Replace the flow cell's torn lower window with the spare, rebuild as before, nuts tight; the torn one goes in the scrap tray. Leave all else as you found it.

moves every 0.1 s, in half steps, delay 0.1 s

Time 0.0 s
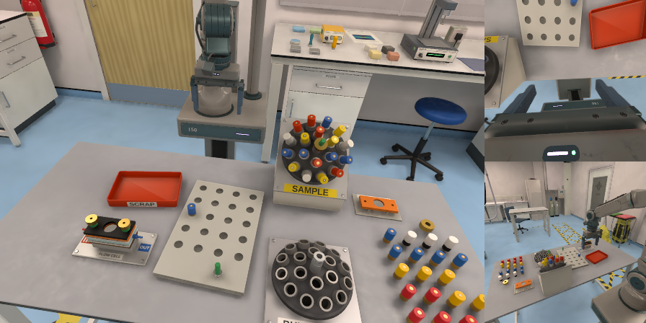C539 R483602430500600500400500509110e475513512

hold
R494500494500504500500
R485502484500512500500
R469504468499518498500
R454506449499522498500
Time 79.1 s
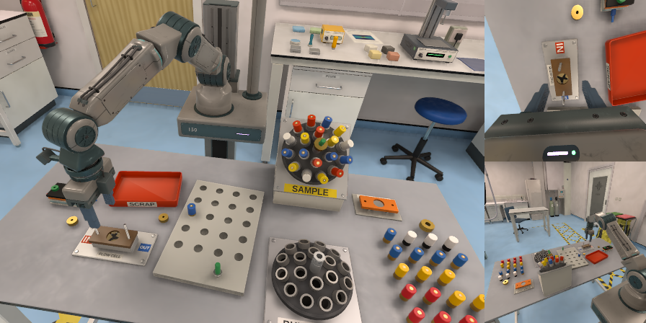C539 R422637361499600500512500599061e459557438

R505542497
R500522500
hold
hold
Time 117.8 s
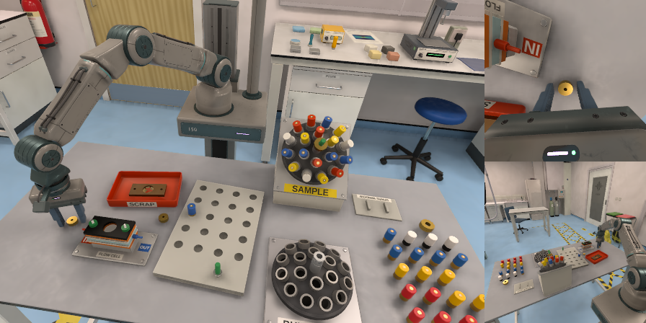C539 R390661375500600500404500471042e426565446

R500500500
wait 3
R500500500500500500493
hold
hold
R500486500500494500500
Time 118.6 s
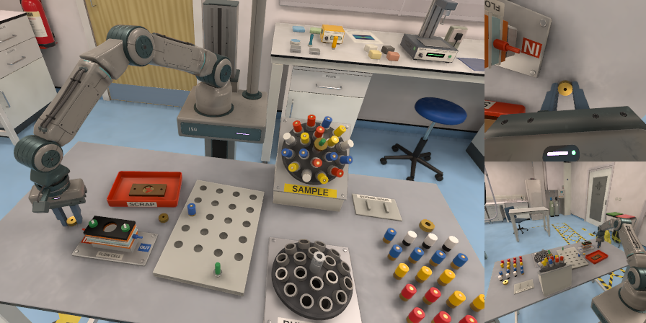C539 R389661375500600500404500471024e426566446

R502470499500484500500
R503452498500462500500
R509442496500438500500
R516438492500422500500
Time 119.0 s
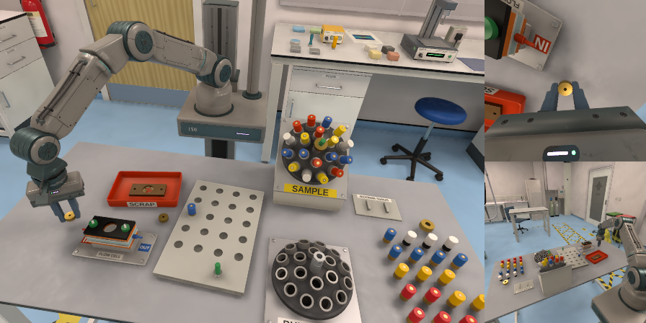C539 R390655375500600500412500453024e426563448

R523438487500414500500
R528442481500410500500
R536450478501406502500
R541456475501404502500
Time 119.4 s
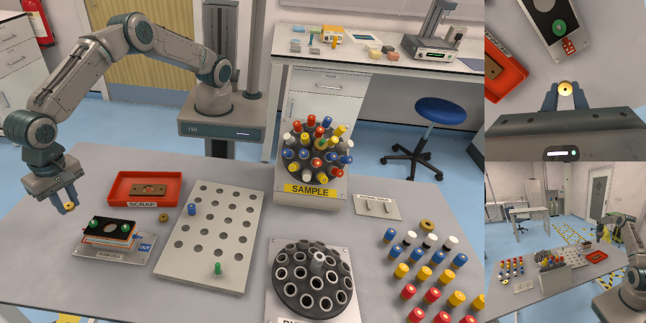C539 R395643372500600500455500411024e426559450

R547460474500404500500
R549468472500406500500
R552474470500408500500
R556484468500414500500
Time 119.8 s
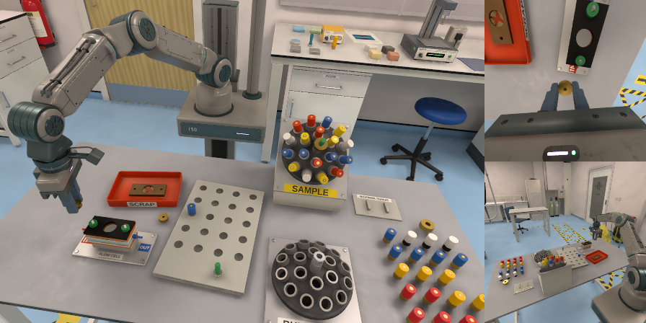C539 R404635366499600500521501402024e428559449

R553496467500424500500
R538512477500446500500e502522484
R518522488500468500500e494518492
R503516498499486498500
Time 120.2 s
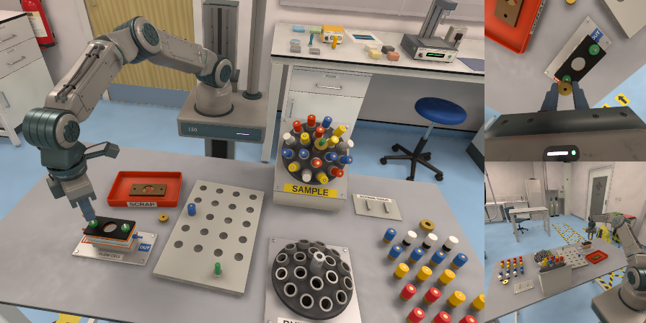C539 R414635360499600501563501422024e430562446

R500506500
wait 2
R500500500
R500502500
R500506500
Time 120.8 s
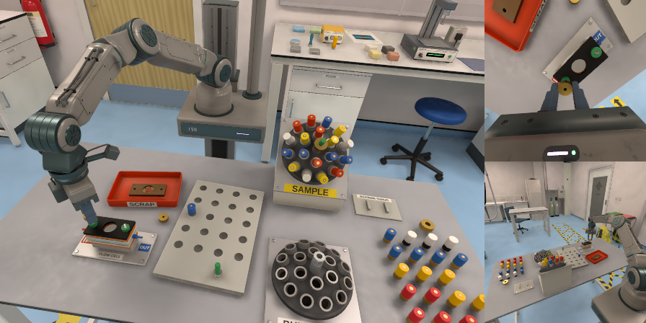C539 R414637360500600500566500425024e429563446

R500508500
R500510500
R500510500
R500510500
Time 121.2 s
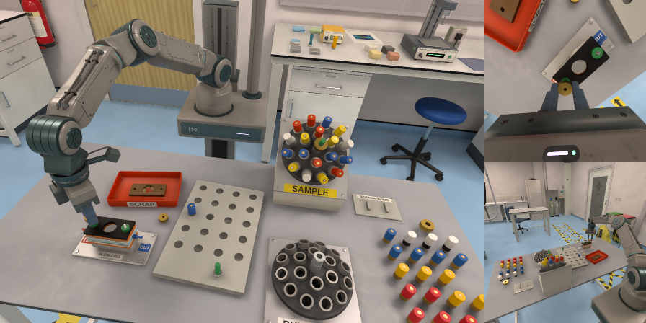C539 R414639360500600500566500425024e429564445

hold
hold
hold
R498500501500548500500
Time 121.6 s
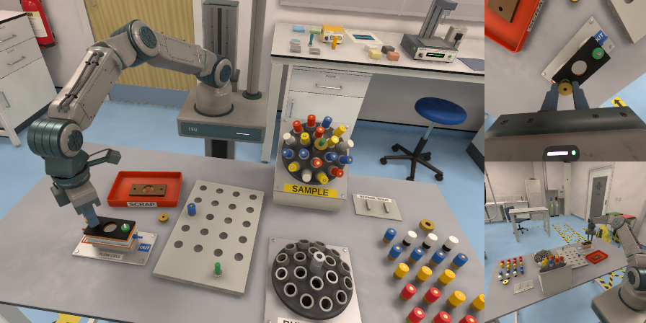C539 R414640360500600500566500425024e429564445

R500500500500598500500
R500500500500626500500
R500500500500626500500
R500500500502626499500
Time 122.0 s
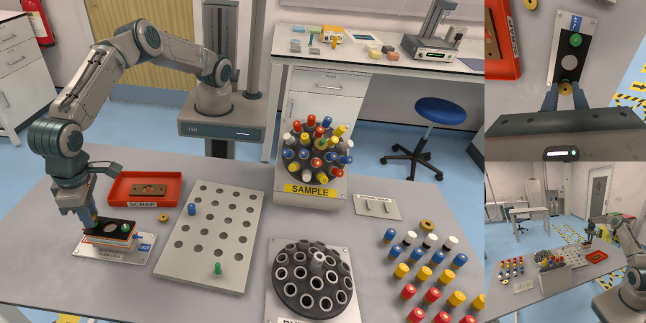C539 R414640360500600500506500400024e432563444

R500500500502626499500
R500500500500628500500
R500500500501626502500
R500500500500626500500
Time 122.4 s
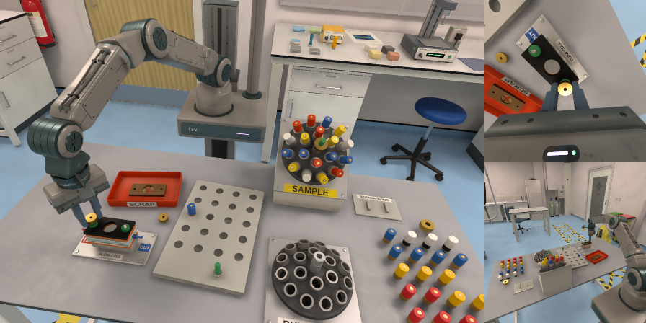C539 R414640360500600500425500433024e437561443

R499500498500626500500
R499500498500626500500
R499500498500626500500
R499500498500628500500
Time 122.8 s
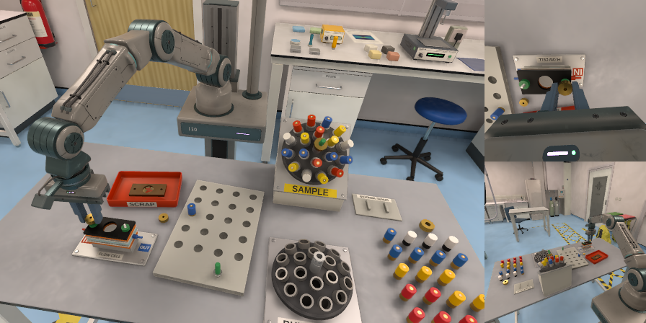C539 R414640360500600500401500516024e441560441

R499500498500628500500
R499500498500626500500
R499502498500626500500
R500502500500626500500
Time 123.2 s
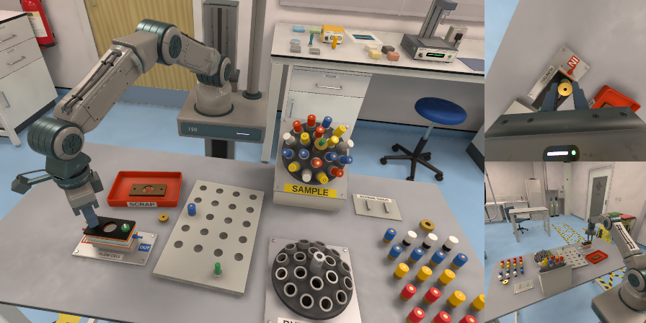C539 R414640360500600501451499587024e446560439

R500502500500626500500
R500502500500626500500
R498502501500628500500
R498502501500628500500
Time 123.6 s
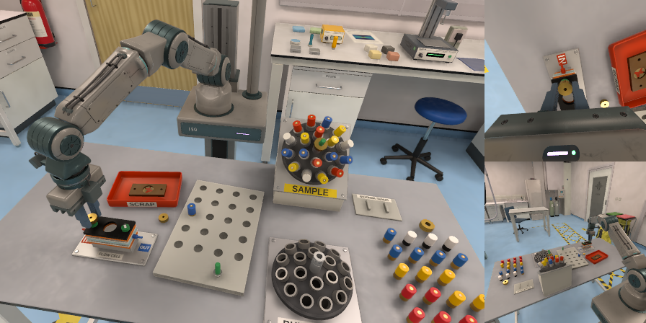C539 R414640360500600501538499593024e451561437

R498502501500626500500
R500502500500626500500
R500502500501618502500
R500502500501578502500
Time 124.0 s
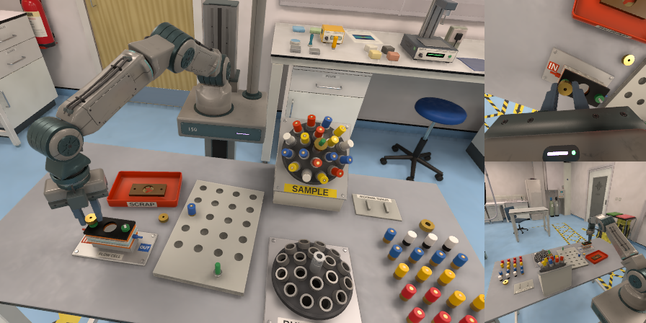C539 R414640360500600500596500529024e455562436

R500502500500524500510
R500502500500456500500
R498500501500404500500
R500498500500378500500
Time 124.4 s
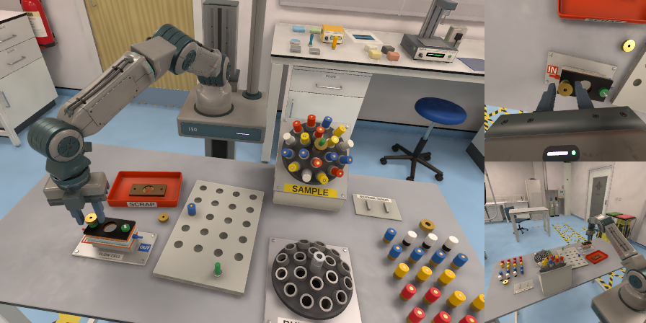C539 R414640360500600501596500527034e456563435

R498498501500374500500
R500500500500372500500
R500498500500372500500
R500498500500374500500
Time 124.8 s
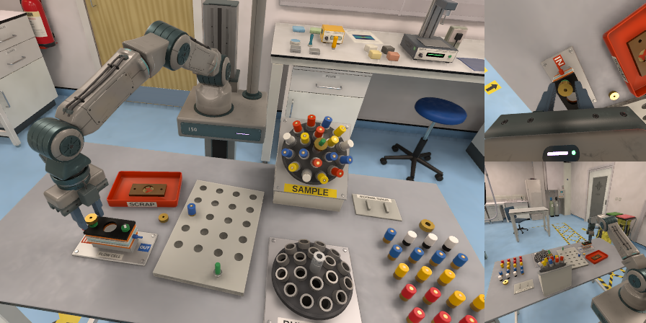C539 R414640360500600501539499592034e452561437

R500498500500374500500e470494513
R500500500500374500500
R500500500499374498500
R500500500500374500500
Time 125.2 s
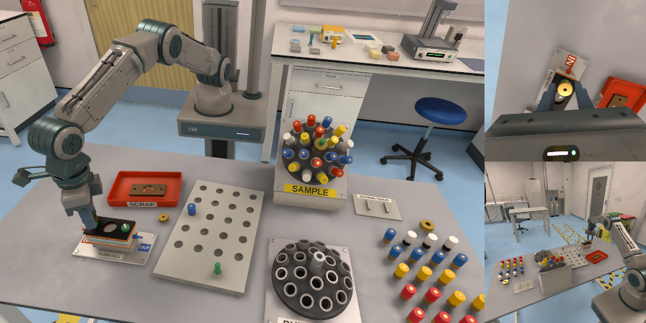C539 R414640360499600500452499588034e447560439

R500500500500374500500
R500498500500374500500
R501500502502374499500
R501500502500374500500
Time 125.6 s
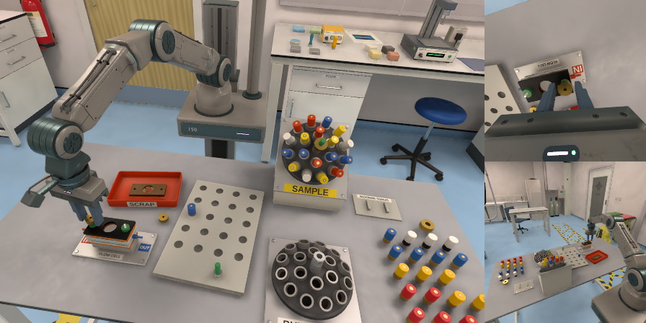C539 R414640360500600500402500518034e442560441

R500500500500374500500
R500498500500372500500
R500500500500372500500
R500500500500374500500
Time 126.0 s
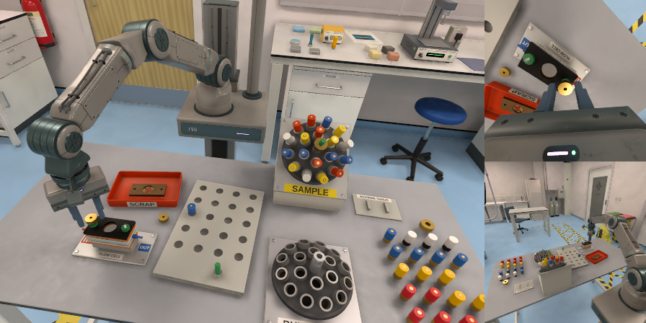C539 R414640360500600501425500434034e438561442

R500500500500374500500
R498500501500374500500
R500500500500374500500
R500500500500374500500
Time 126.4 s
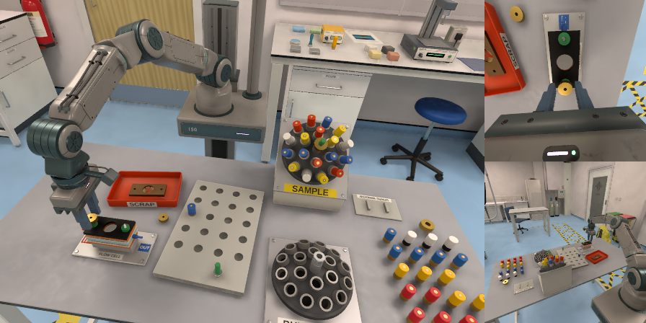C539 R414640360500600501505501400034e433562444

R500500500500382500500
R498500501500424500500
R500500500499476498485
R502500499500544500500
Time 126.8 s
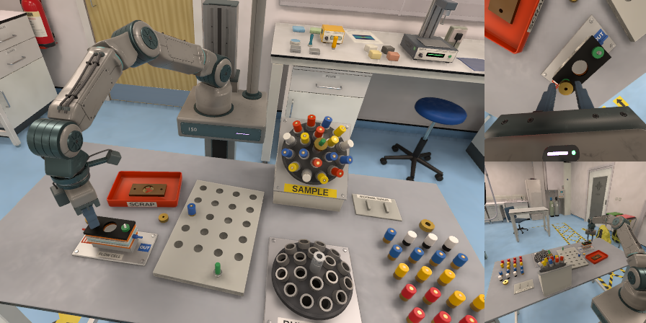C539 R414640360499600501566501424032e430564445

R501500502500596500500
R500500500500622500500
R500500500500626500494
R500500500500628500500
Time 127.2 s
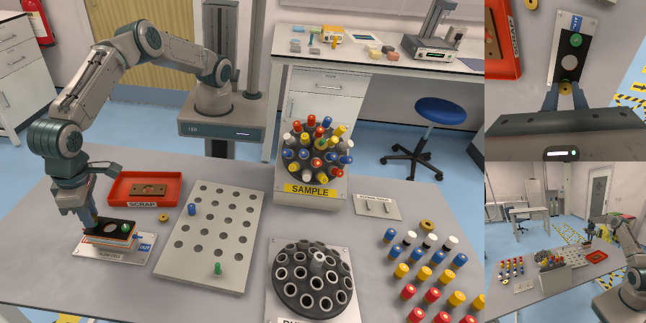C539 R414640360500600501506501400024e432563444

R500500500500628500500
R500500500500626500500
R500500500500626500500e516496494
R500500500500626500500
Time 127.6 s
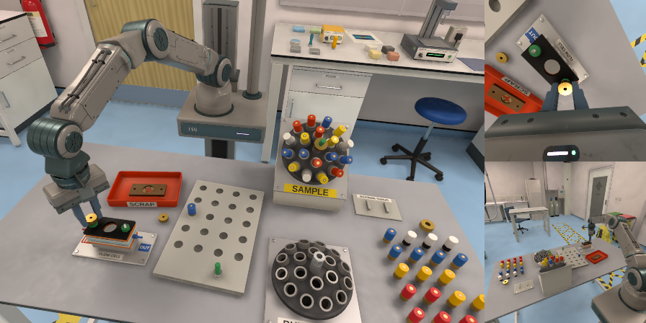C539 R414640360500600500426500433023e437561443

R500500500500626500500
R500500500500626500500
R500500500500628500500
R500500500500628500500
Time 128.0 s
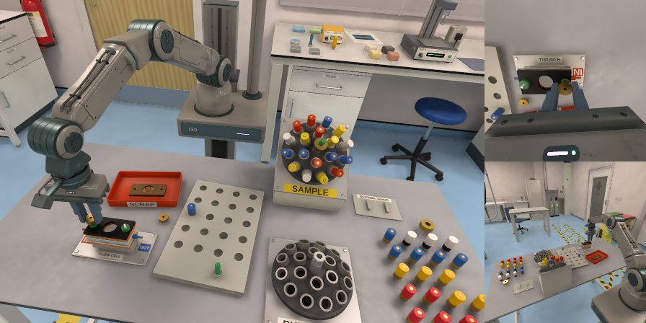C539 R414640360500600500401500516023e441560441

R500500500500626500500
R500500500500626500500
R500500500500626500500
R500500500500626500500
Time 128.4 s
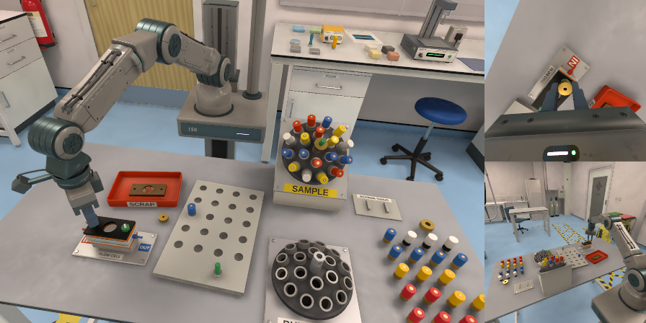C539 R414640360500600500451499587023e446560440

R500500500500626500500
R500500500500628500500
R498500501500628500500
R498500501500626500500
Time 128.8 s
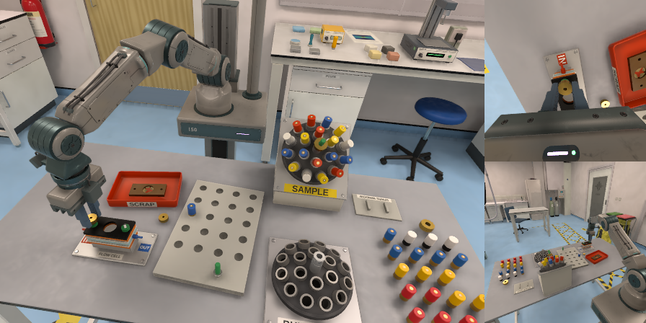C539 R414640360500600501538500592023e451561438

R498500501500626500500
R500500500500626500500
R500500500500618500500
R500500500500578500500
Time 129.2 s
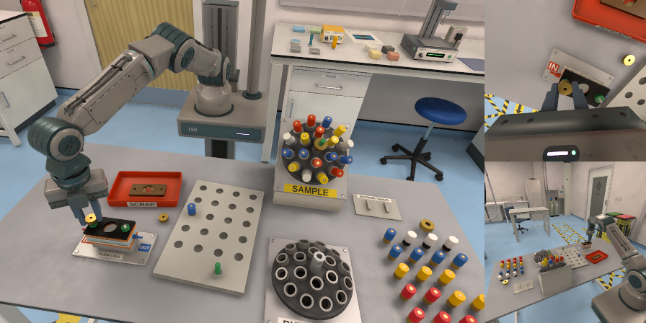C539 R414640360500600501596500528023e455562436

hold
hold
hold
R500500500500500500510
hold
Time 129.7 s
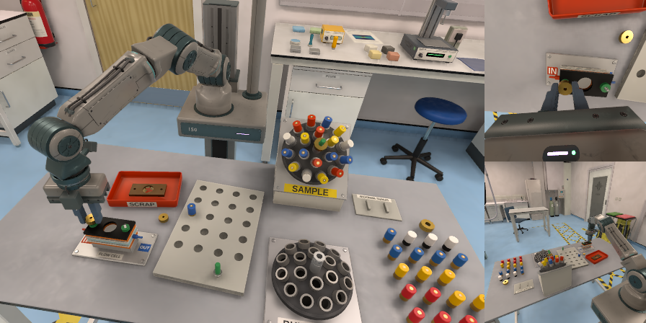C539 R414640360500600501600500505023e457563435

hold
hold
R500500500500472500500
R500500500500426500500
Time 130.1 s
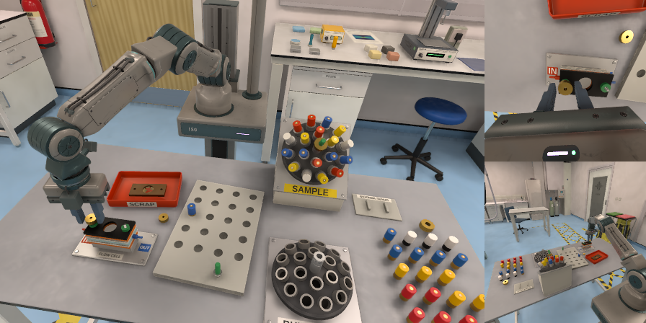C539 R414640360500600501600500505033e457563435

R498500501500390500500
R498500501500376500500
R501500502500372500500
R500498500500372500500
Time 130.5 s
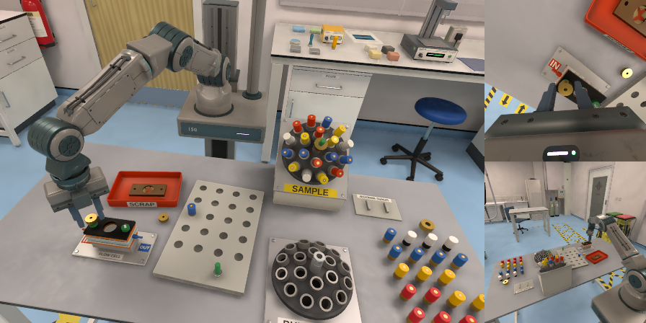C539 R414640360500600501575500566033e453562436

R500498500500374500500
R500500500500374500500
R500500500500374500500
R500500500500374500500
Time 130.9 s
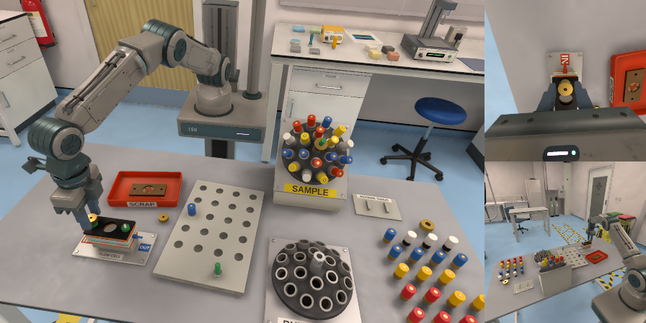C539 R414640360499600500495500600033e449560438

R498500501500374500500
R501500502500374500500
R501498502500374500500
R500500500500374500500
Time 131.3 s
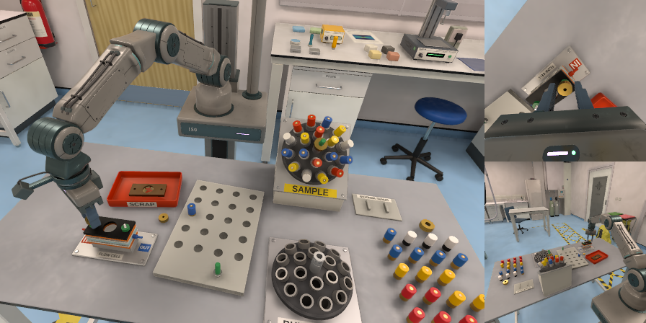C539 R414640360500600500419500559033e445560440

R500500500500372500500
R500500500501372502500
R500500500501374502500
R500500500500374500500e471508507
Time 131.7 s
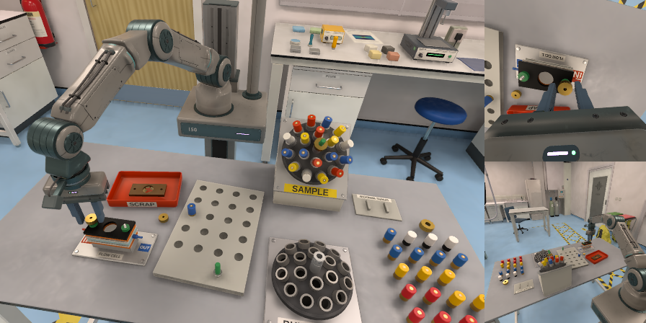C539 R414640360500600500404500473033e440560442

R498500501500374500500
R498500501500374500500
R502500499500374500500
R502500499500374500500
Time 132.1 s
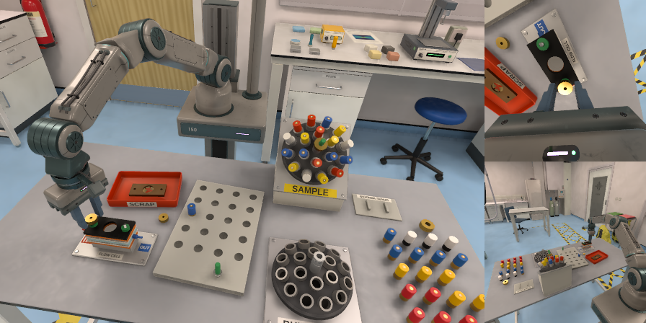C539 R414640361500600501461500408033e435562443

R498500501500374500500
R500500500500374500500
R500500500500400500500
R500498500500448500500
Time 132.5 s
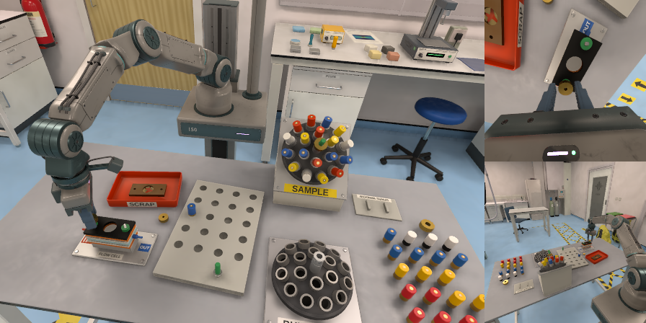C539 R414640360500600501547501412033e431564445

R501500502500512500486
R500500500500572500500
R500500500500612500500
R500500500500626500500
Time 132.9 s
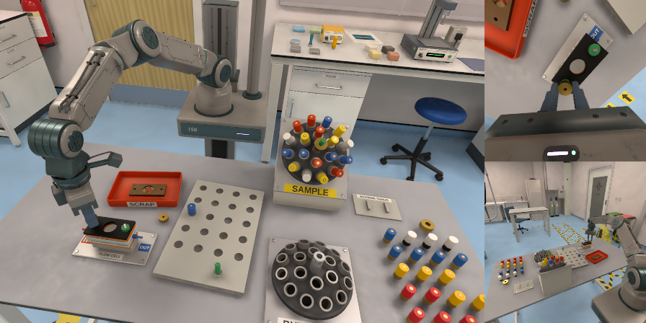C539 R414640360500600501548501412025e431563445

R500500500500628500500
R500500500500626500492
R500500500500626500500
R500500500500626500500
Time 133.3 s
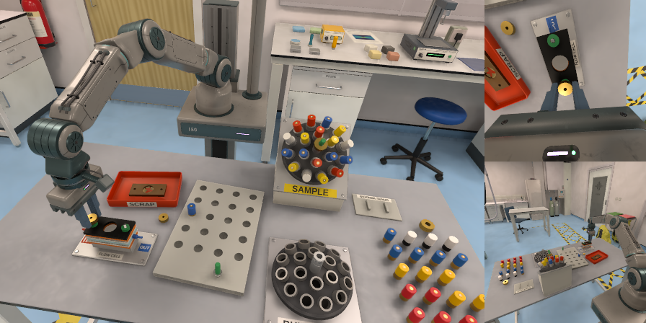C539 R414640360500600500462500408024e435562443

R500500500500626500500
R500500500500626500500e516496494
R500500500502628499500
R500500500502628499500
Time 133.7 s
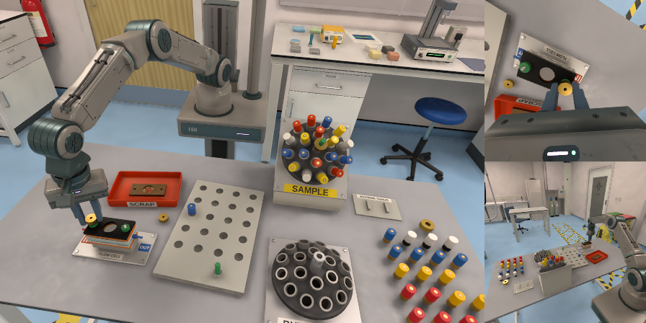C539 R414640360500600500404500472024e440560442

R500500500500626500500
R500500500500626500500
R500500500500626500500
R500500500500626500500
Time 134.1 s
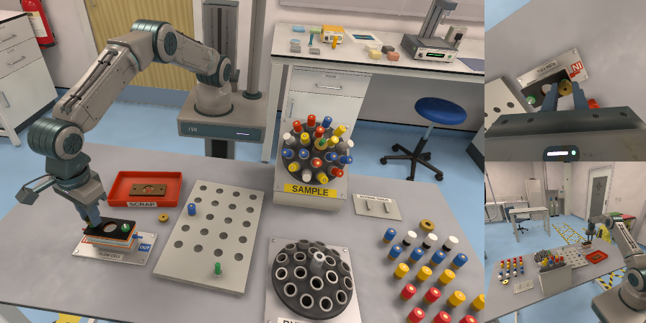C539 R414640360500600501418499558024e444560440

R500500500500626500500
R500500500500628500500
R500500500500628500500
R500500500500626500500
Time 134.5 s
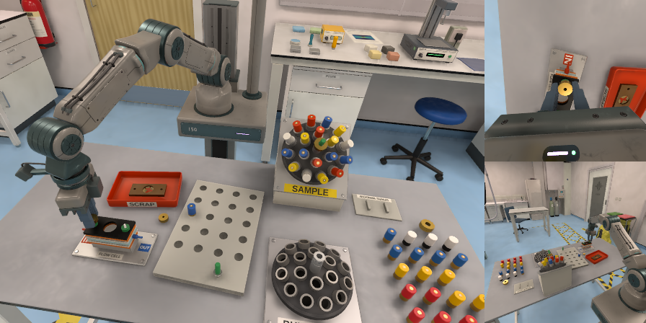C539 R414640360500600501494499600024e449560438

R500500500500626500500
R500500500500626500500
R500500500500626500500
R500500500500626500500
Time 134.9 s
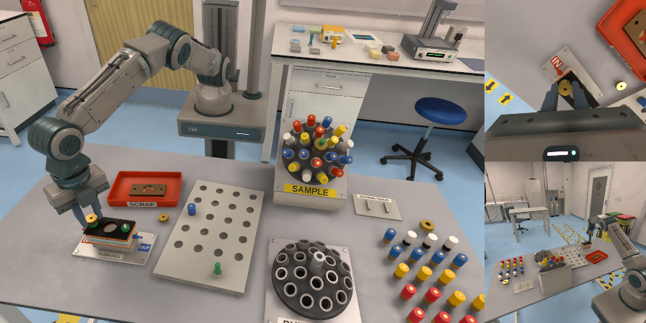C539 R414640360500600500574500567024e453561437

R500500500500600500500
R500500500500552500500
R500500500500490500510
R500500500500428500500
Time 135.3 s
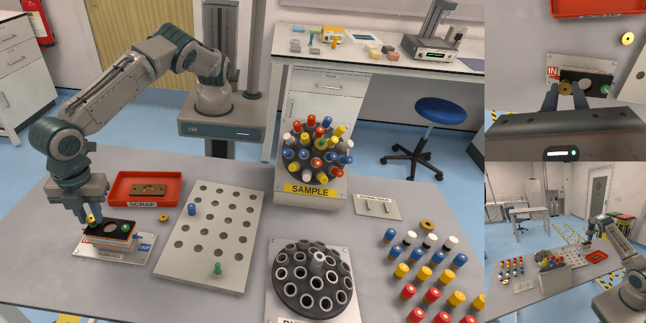C539 R414640360500600500600500506024e457562435

R498500501500388500500
R498500501500374500500
R500500500500374500500
R500500500500374500500
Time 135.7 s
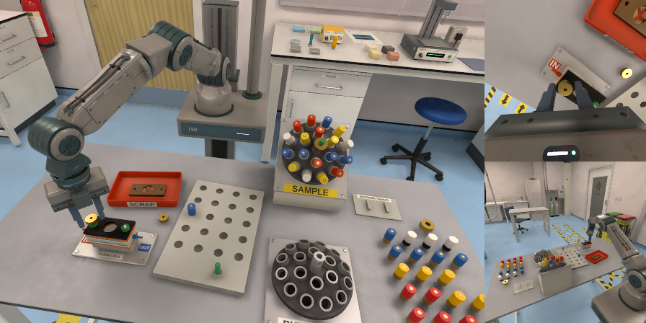C539 R414640360500600500575500566034e453561437

R500500500500374500500
R500498500500372500500
R500498500500372500500
R500500500500374500500
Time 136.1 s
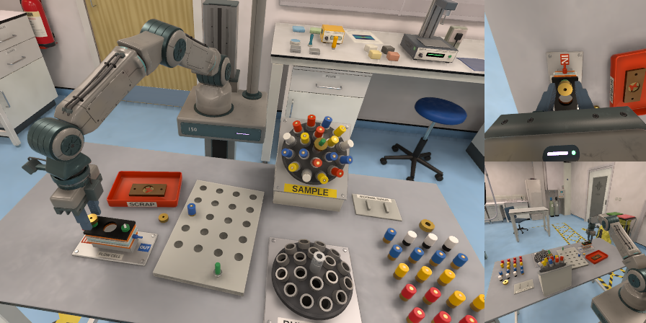C539 R414640360500600500495500600034e449560438

R500500500500374500500
R500500500500374500500
R500500500500374500500
R498500501500374500500
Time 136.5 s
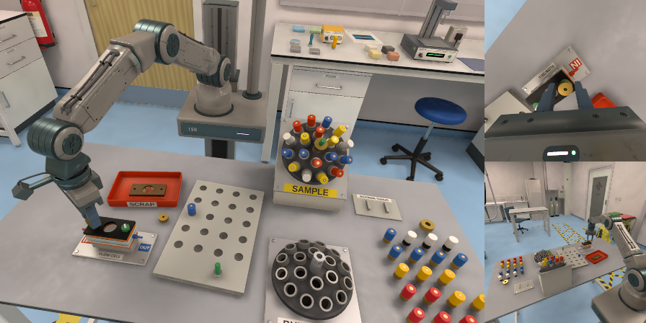C539 R414640360500600501419500559034e444560440

R500500500500374500500
R500500500500374500500
R500500500500374500500
R500500500500372500500
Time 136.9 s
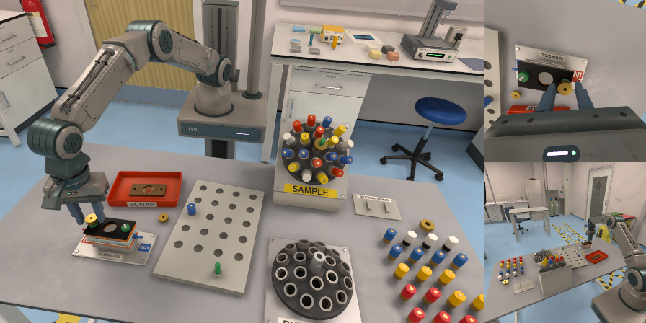C539 R414640360500600501404500474034e440561442

R500500500500374500500
R501500502500374500500e472506509
R501500502500374500500
R498500501500374500500
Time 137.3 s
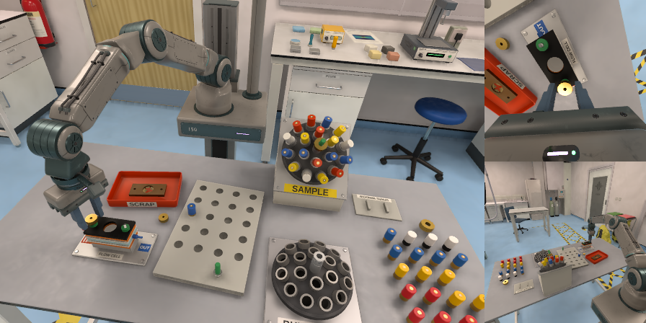C539 R414640360500600501461501408034e435562443

R500500500500374500500
R502500499500374500500
R500498500499400498500
R500500500499448498500
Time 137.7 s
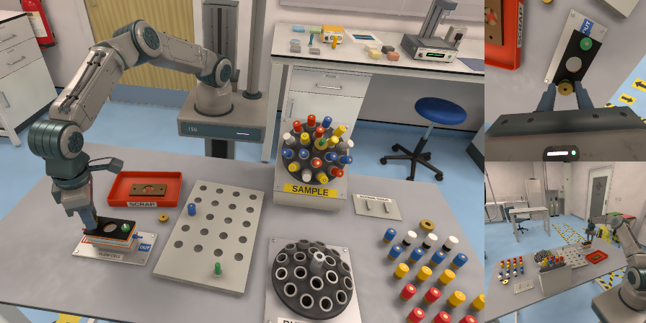C539 R414640360499600501547501412034e431564444

R498500501500484500500
hold
hold
R500500500500502500482
